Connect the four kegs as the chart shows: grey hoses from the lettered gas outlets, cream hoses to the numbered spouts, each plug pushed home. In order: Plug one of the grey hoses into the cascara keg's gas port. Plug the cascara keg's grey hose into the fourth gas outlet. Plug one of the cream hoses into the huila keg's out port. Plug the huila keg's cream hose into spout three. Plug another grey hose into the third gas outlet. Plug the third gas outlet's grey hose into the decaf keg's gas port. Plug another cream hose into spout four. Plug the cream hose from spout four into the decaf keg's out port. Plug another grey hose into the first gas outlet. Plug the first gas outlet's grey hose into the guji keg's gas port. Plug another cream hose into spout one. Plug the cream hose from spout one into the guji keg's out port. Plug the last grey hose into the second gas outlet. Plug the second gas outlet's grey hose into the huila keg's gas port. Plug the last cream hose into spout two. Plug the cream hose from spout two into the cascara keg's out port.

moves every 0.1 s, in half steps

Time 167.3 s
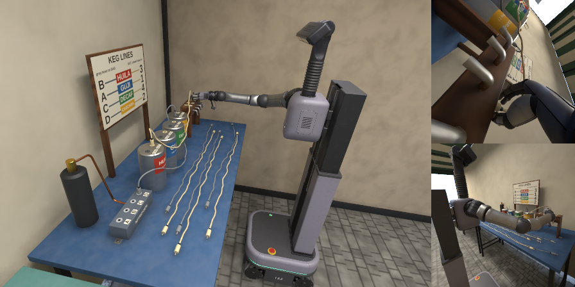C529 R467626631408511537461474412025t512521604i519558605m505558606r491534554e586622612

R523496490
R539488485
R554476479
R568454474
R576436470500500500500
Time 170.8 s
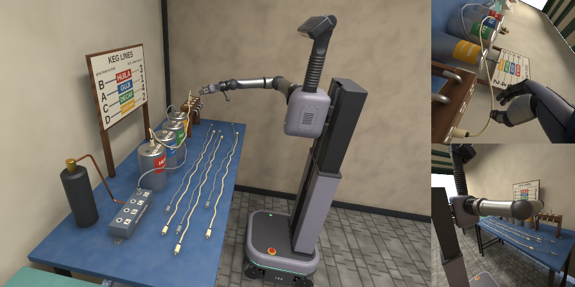C529 R486614611416545531452468418019t513524605i519555605m505555606r491534555e606593621

R507496452474502462500
R506496439467504452500
R509496426458508443500
R511496417454518439500
R512498416453530443500
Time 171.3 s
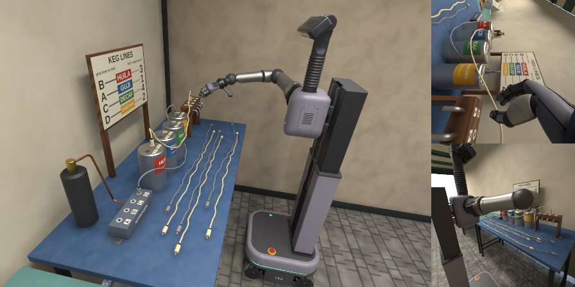C529 R487614599435574518440466428019t513523605i519555605m505555606r491534555e601582620

R514498420457542451500
R514500425460552457500e469426474
R514500425462562461500e468430470
R513500424462568464500e460440467
R511500423462572464500e454446462
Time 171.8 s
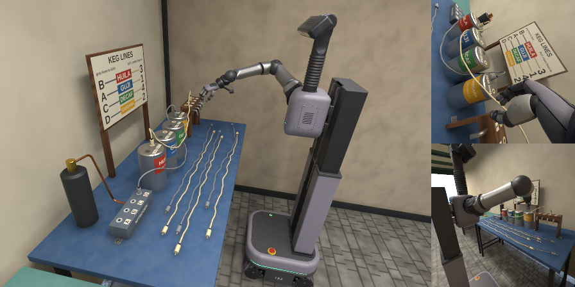C529 R491615584465593510412472461019t513523605i519555605m505555606r491534555e594569615

R511500423462574464500e449450458
R513502424462572464500
R513502427466566466500
R512502441472554471500
R510500455480540477500
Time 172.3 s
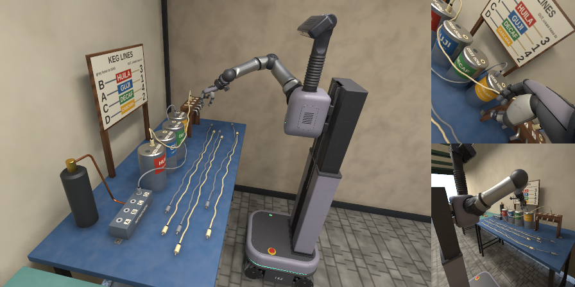C529 R493616570490599497401490509019t513523605i519555605m505555606r491534555e585560607

R506500472488526486500
hold
hold
hold
hold
hold
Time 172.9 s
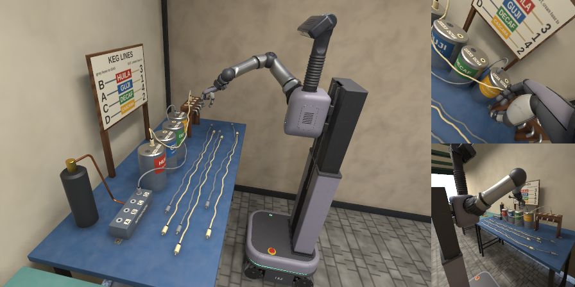C529 R494616566495600492402497520019t513523605i519555605m505555606r491534555e582558604

B500502500
B499507500
B499515500
B498523500
R500498493 B497531500
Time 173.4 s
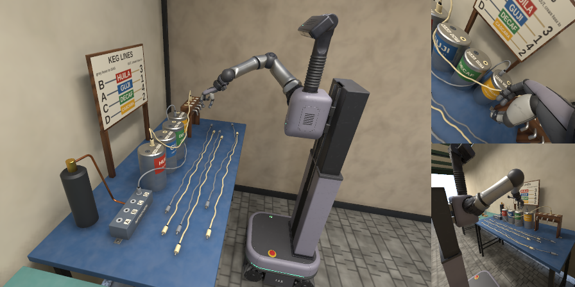C529 R493616561495600492402497520019t513523605i519555605m505555606r491534555e581558599

B496539500
B496546500
B495552500
B495557500
B494562500
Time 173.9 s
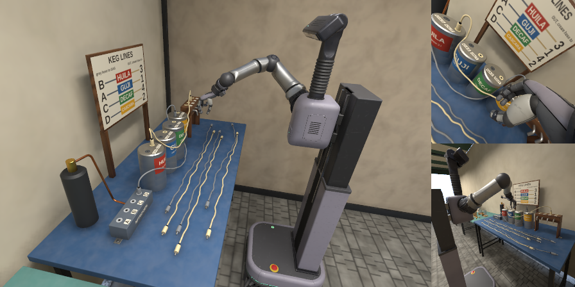C529 R491617537495600492402497520019t513523605i519555605m505555606r491534555e579558574

B494566500
B494570500
B494573500
B493574500
B493574500
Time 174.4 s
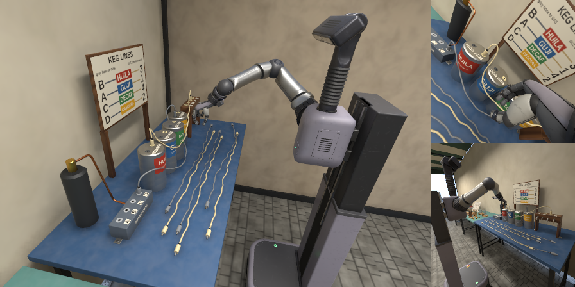C529 R487617500495600492402497520019t513523605i519555605m505555606r491534555e575558538

B493574500
B493573500
B493571500
B494568500
B495564500
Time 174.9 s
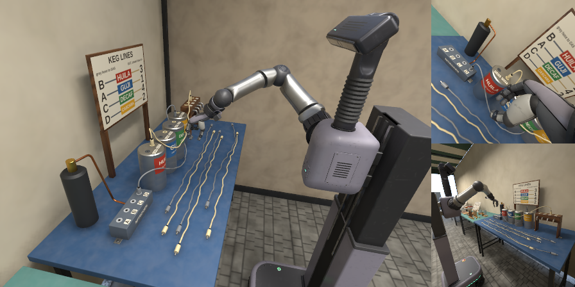C529 R483616463495600492402497520019t513523605i519555605m505555606r491534555e571558501

B495560500
B495554500
B495548500
B496541500
B497534500
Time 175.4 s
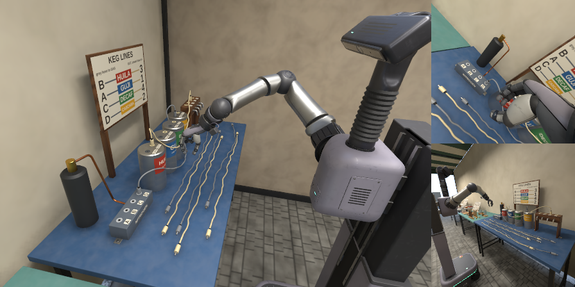C529 R480616435495600493402497520019t513523605i519555605m505555606r491534555e568558474

B498526500
B498519500
B499511500
hold
hold
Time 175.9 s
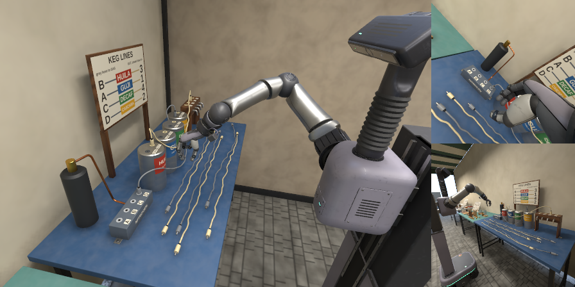C529 R479616427495600493402497520019t513523605i519555605m505555606r491534555e567558465

hold
hold
hold
R497514498
R489534501
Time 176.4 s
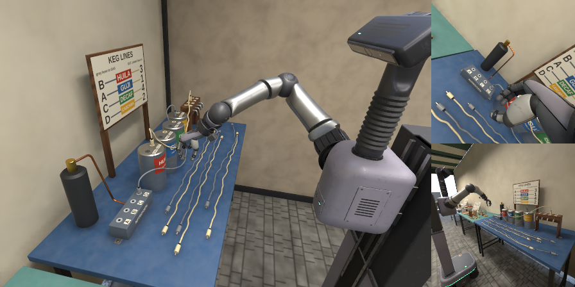C529 R479617427495600492402497520019t513523605i519555605m505555606r491534555e567558465

R478570506
R465600509
R457628510e441554488
R450642512500498500500
R447648513
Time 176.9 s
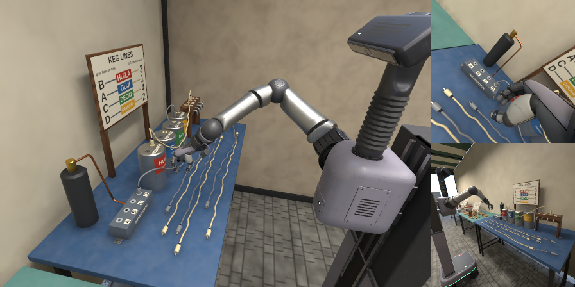C529 R472635429496600492402497520019t513523605i519555605m505555606r491534555e558565463

R445648513
R441638511
R440624509
R450598507
R462572506
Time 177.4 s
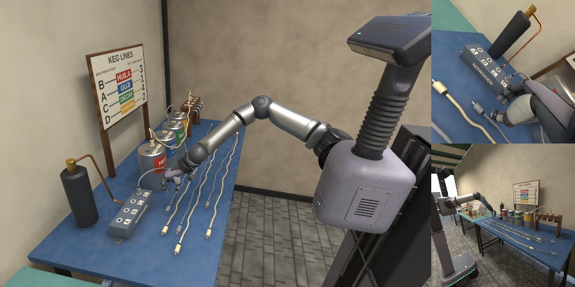C529 R461661432496600492402498520020t513523605i519555605m505555606r491534555e545579456

R478542503500500503500
hold
hold
hold
hold
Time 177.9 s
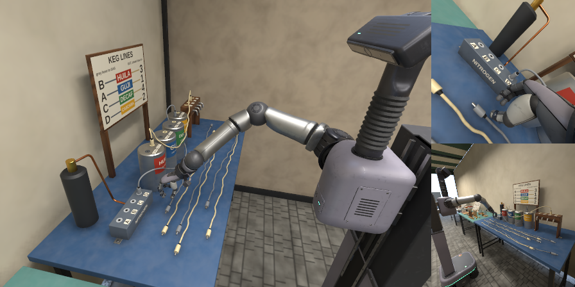C529 R458667433495600492402497520020t513523605i519555605m505555606r491534555e542583454

R501510498
R501526498
R501548498500502500500
R503562500502504501500
R503564500
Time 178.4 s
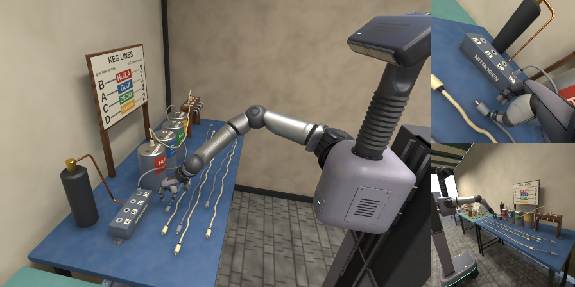C529 R458673433495600492402497520020t513523605i519555605m505555606r491534555e541587453

R503558500
R501546498500502500500
R501534498
R501524498
R501516498
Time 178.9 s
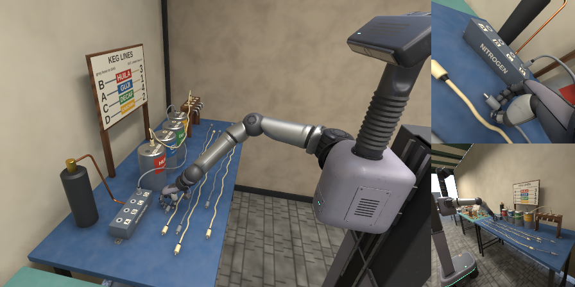C529 R458682433495600492402497522019t513523605i519555605m505555606r491534555e540593451

R501510498
hold
hold
hold
R501504498
R501500498t500504500i500496500m500495500
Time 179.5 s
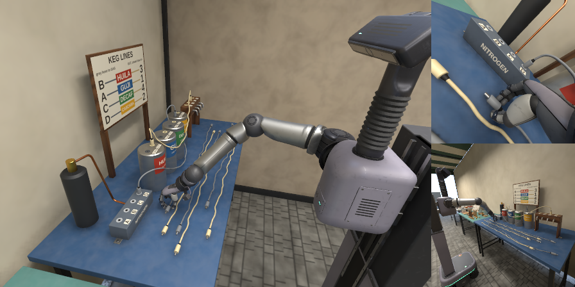C529 R458682433495600492402497522019t513524604i519555605m505555605r491534555e539594451

R501498498t500505500i500495500
Ri500495500m500494500
Ri500494500m500494500
Rt500500499i500499500m500495500
Ri500500499m500494499
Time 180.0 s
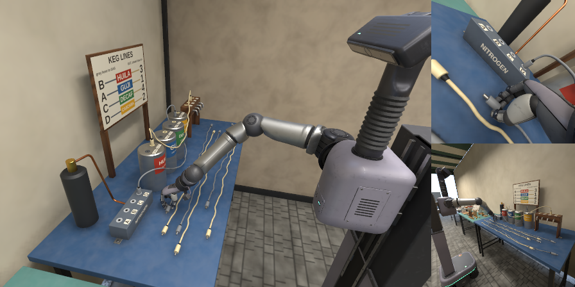C529 R458682433495600492402497522012t512525605i520551606m505548606r491534555e540593451

Rt501507499i500495499m500498499
Rt501514497i499492498m500497498r500500499
Rt502519494i498490497m499494496r500500498
Rt502519494i498490496m499493496
Rr500500498
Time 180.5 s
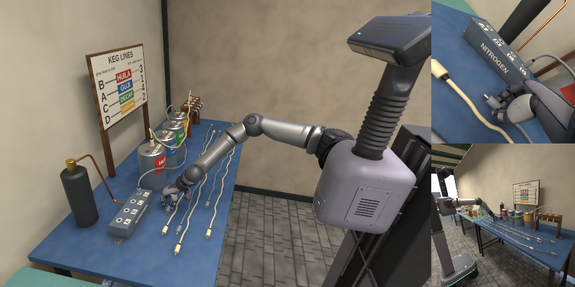C529 R458682433495600492402497522009t512527605i520550606m505547605r491534553e540593451

Rr500500498
Rr500500498
hold
Rr500500498
hold
Rr500501498
hold
hold
Rr500501498
R500500500
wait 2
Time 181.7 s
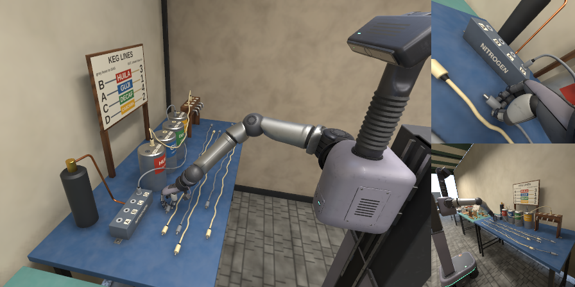C529 R458682433495600492402497522009t512527605i520550606m505547605r491536547e540593451

R501500498
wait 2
R501494498
R501488498
R502476497502496501500
R505462494503490500500e510474513
R511450486506478499500
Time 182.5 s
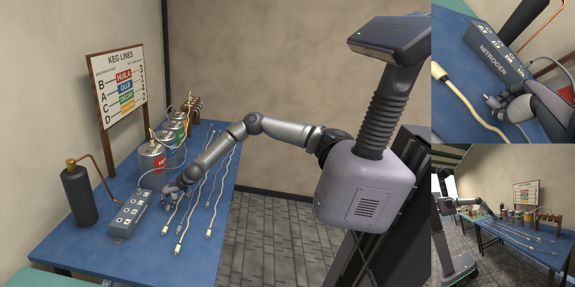C529 R458679433495600493402497520009t512527605i520550606m505547605r491536547e540591452

R515442477511464499500
R522438469515450497500
R526436462518440496500
R529434459518436496500
R530434458518434496500
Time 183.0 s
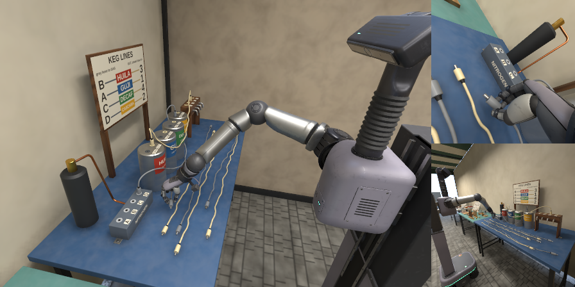C529 R462668428498600501401498489009t512527605i520550606m505547605r491536547e542580453

R532434459518432496500
R530434460521432496500
R528434461520432497500
R522436464522434501500
R508440476521438511500
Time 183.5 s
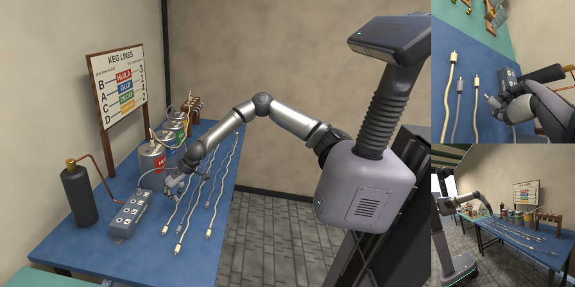C529 R467656421497599513415504448009t512527605i520550606m505547605r491536547e546574456

R490444490522444524500e519504525
R472450506522452537500e519508525
R459456517520456546500e517510523
R450460522521460551500e514514521
R445460526520460556500e516518522
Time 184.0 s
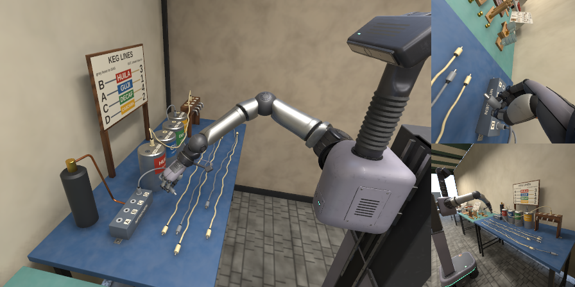C529 R461646422469593522436497423009t512527605i520550606m505547605r491536547e549575460

R444462527520460556500e512536524
R442462529519462557500e514552528
R438466525522466557500e510562523
R431472520525472557500
R428482505525482552500
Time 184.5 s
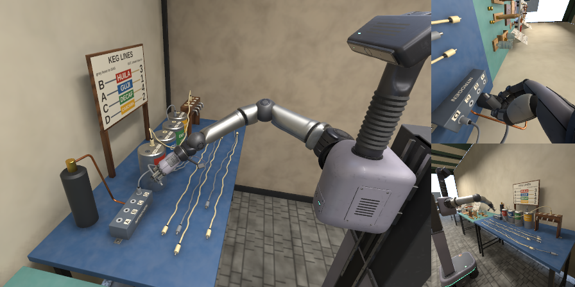C529 R448639428433571522459490409009t513527605i520550606m505547605r491536547e551584464

R426492494527490546500e451482445
R421496487529498545500e433452410
R411496485532504547500e424460389
R407494487532510547500
R419494488528510542500
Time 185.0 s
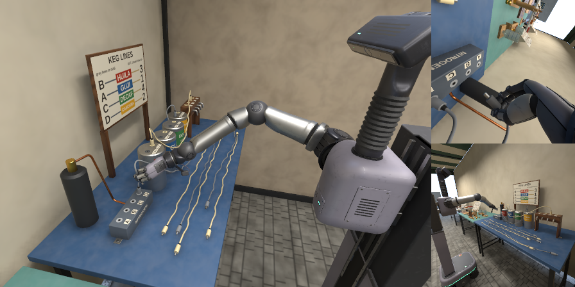C529 R432638427415543531464496407009t513527605i520550606m505547605r491536547e539581450

R440496489521508531500
R465496490
R485498493507502510500
hold
hold
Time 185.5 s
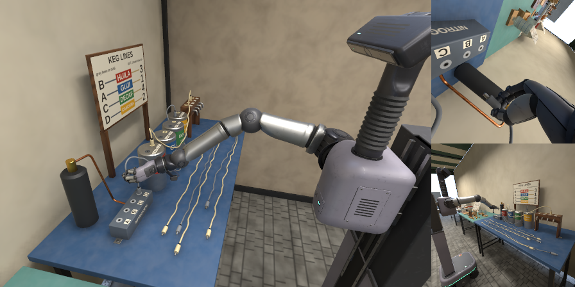C529 R424637426412528538461500408009t513527605i520550606m505547605r491536547e534585441

hold
R504524498502500507500
R507548498503500512500
R510578497505500519500
R508594499506502525500
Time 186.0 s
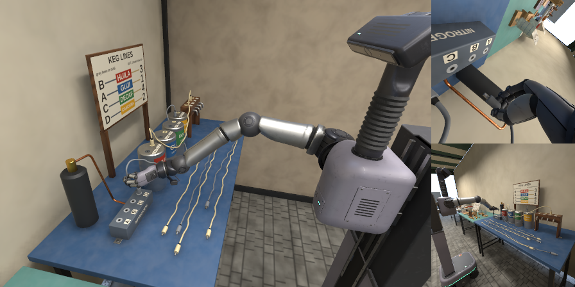C529 R424643426410523538461499408009t513527605i520550606m505547605r491536547e533589440

R511596499506502525500
R511588499505502524500
R510566497505500516500
R507544498
R504526498
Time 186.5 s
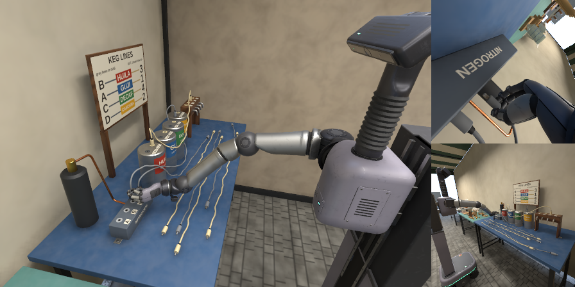C529 R426658426409509539460497408009t513527605i520550606m505547605r491536547e533606434

R502516497
R501514498
R501510498
R501510498
R502510497
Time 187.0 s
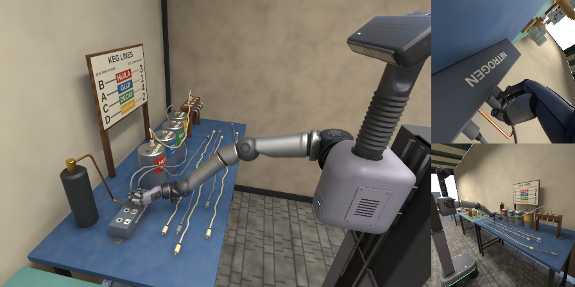C529 R426661426408508539460497408009t512527605i520550606m504547605r491536547e533609433

hold
hold
hold
hold
R502514504497500500500t503519493i498489496m500492496
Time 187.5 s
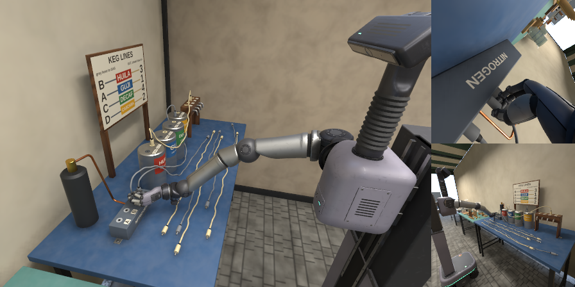C529 R426662426408508539460497408009t512527605i520550606m504547605r491536547e533610432

R502524507494500501500t503520493
R504532508493502502500
R504534508493502500500i498488496
R505534506494500501500
R504534505496500499500
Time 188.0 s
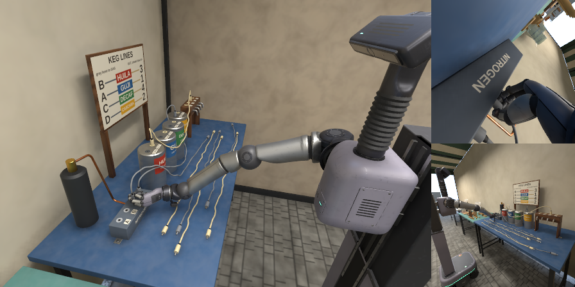C529 R426663427408506539460492409009t510528604i521550606m504548605r491536547e534616429

R504536505
R505536506
hold
R507528508
hold
R507528508
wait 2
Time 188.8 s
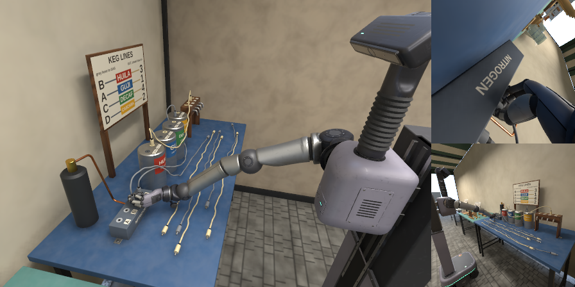C529 R425664427408507539460492409009t510529604i521551606m504549605r491536547e535619427

R506514499504500495500
R503500492506500495500
R505494491508500493500
R503490492
R504490495505498496500t503512496i498492497m500494497r500500502
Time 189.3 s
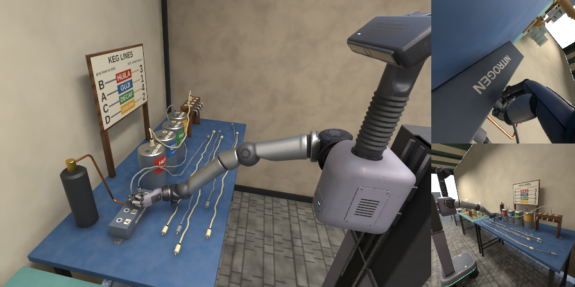C529 R426664426409509540460496409009t511529604i521551606m505548605r491536547e534613431

Rt502501499i499500498m501503499r501498505
R502492497t501494500i499506499m501509500r501498506
Rt501493500i499507499m501509500r500499505
Rt500493500i499506500r500500504
Rt500496500i500503500
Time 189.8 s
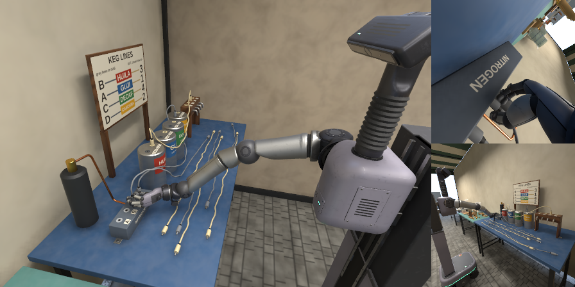C529 R426663426408508539461497408025t512521604i520558605m506558605r492534555e533611432

Rt500499500
Ri500499500
R511498496
R523498490e502482527
R539488485
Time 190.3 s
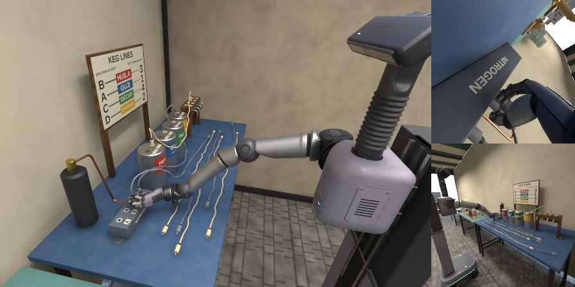C529 R427663425408509539461497408025t512521604i520557605m506558605r492534555e533610433

R554476476
R568452471
R574434469
R570430471
R559438475
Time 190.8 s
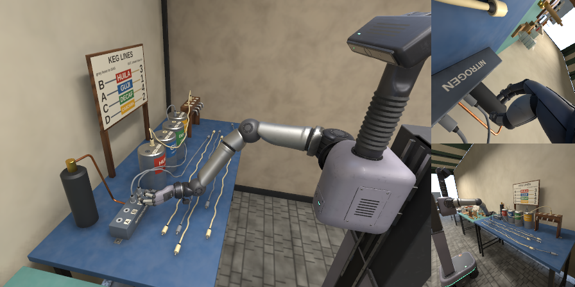C529 R439654420408509539461497408025t512521604i520557605m506558605r492534555e535596444

R539458482
hold
R508490496
hold
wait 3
R501500498e500504503
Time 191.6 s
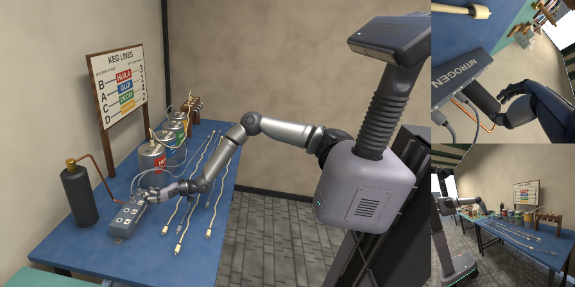C529 R443650418408508539461497408025t512521604i520557605m506558605r492534555e537590447

Re500502500
Re498500496
Re496496492
Re495490486
Re495490484
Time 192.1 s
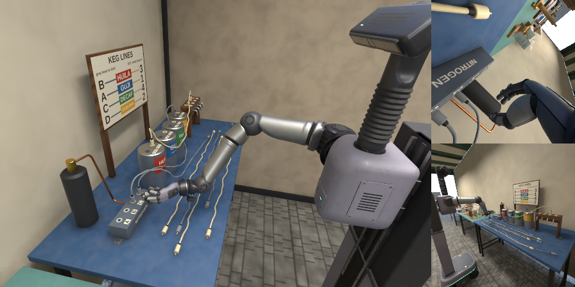C529 R443650419408508539461497408025t512521604i520557605m506558605r492534555e536590446

Re495488481
Re496490482
Re498492483
R501498498e498492486
R501496498e500494490
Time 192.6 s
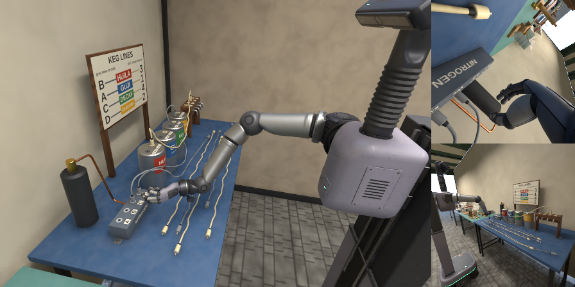C529 R443650419408508539461497408025t512521604i520557605m506558605r492534555e536588443

hold
hold
hold
hold
R508490499494506495500t500502500i500499500m500499500
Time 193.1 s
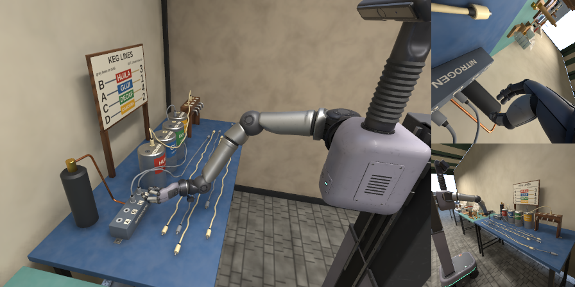C529 R443650418408509539461497408025t512521604i520557605m506558605r492534555e536587442

R517482501486514492500t501503500
R532466502469526484500t501509498i500496499m499496499r500500499
R543454503457536477500t500502500i500499500m500499500r500499500
R552442507446544471500t500507498i499496499m500496499r500500499
R560436508440550467500t500499500i500501500m500500501r500500501
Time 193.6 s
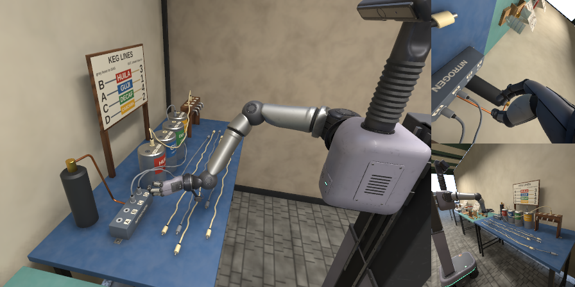C529 R450644420420530552442482421014t513528603i519554605m505554604r492534555e537580448

R561434509438552465500t501506498i500497499m500497499r500500499
R564434509437554464500t500495502i501502501m500501501r500500501
R563434510437554464500i500501501e537438546
R563434513435554463500e538444542
R562434515435554463500t500498500e543450543
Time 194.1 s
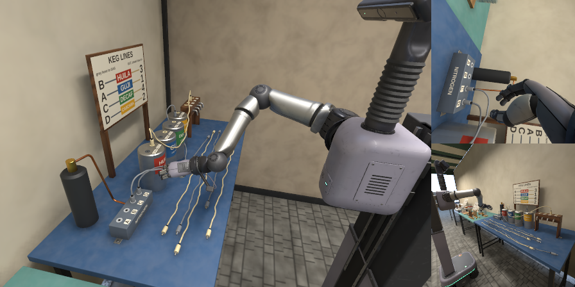C529 R462633422451569553414471457019t513524605i520555605m505555605r492534556e544567456

R562434515434554464500
R562436515434554464500
R562436515437554464500
R561438516438554465500
R558442517441550465500
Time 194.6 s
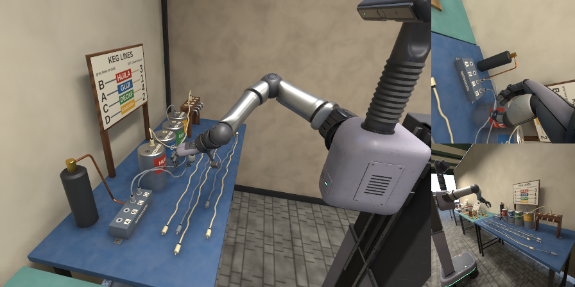C529 R475622425484594529401483501019t513524604i520555605m505555605r492534556e553559464

R547454514451542472500
R535464510463530479500
R522478504477520487500
hold
hold
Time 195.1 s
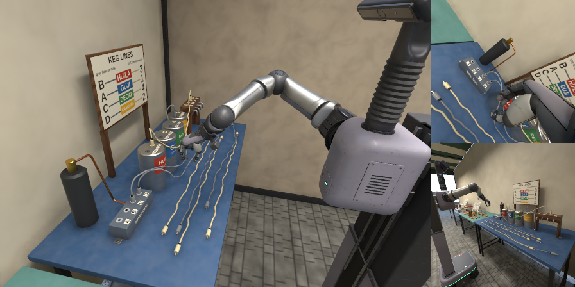C529 R481617426498600510402496521019t513524604i520555605m505555605r492534556e559556468

hold
hold
hold
B500498500
B500494500
B501488500
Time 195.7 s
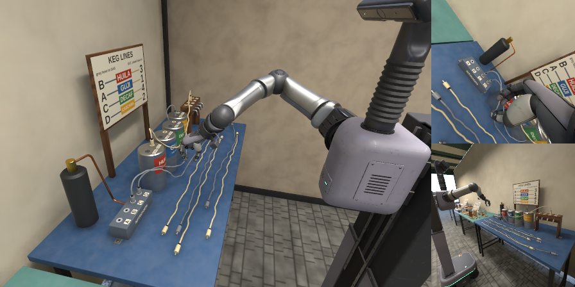C529 R482617427498600510402496521019t513524604i520555605m505555605r492534556e559556469

B502480500
B502473500
B503466501
B503461501
B504455500
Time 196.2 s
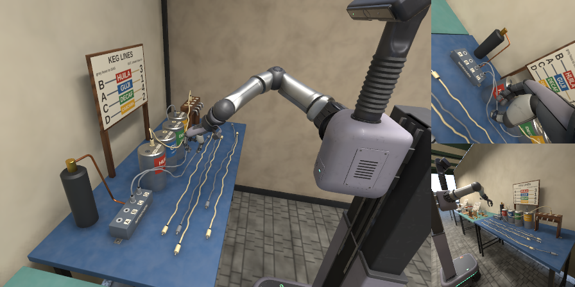C529 R483617443498600510402496521019t513524604i520555605m505555605r492534556e561556483

B504449500
B504444500
B505439501
B505436501
B506432501
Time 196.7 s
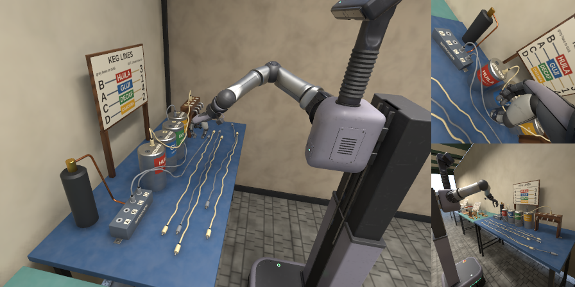C529 R487617474498600509402496521019t513524604i520555605m505555605r492534556e564556513

B505429500
B506427500
B506425501
B506424501
B506424501
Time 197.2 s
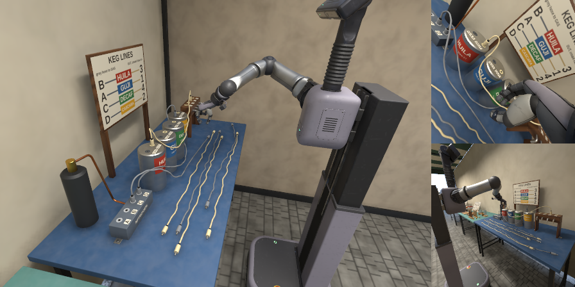C529 R492617512498600509402497521019t513524604i520555605m505555605r492534556e569556550

B506424500
B506425501
B506427501
B506429501
B505431500
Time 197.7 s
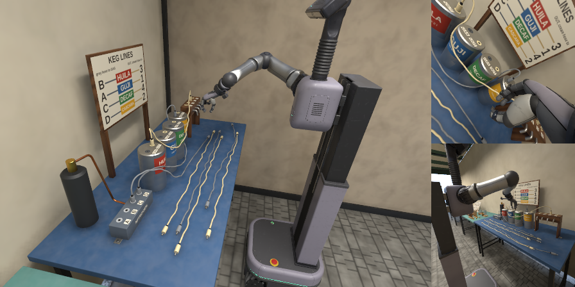C529 R496617550498600509402496520019t513524604i520555605m505555605r492534556e573556589

B505435500
B505439500
B504444501
B504449501
B504454501
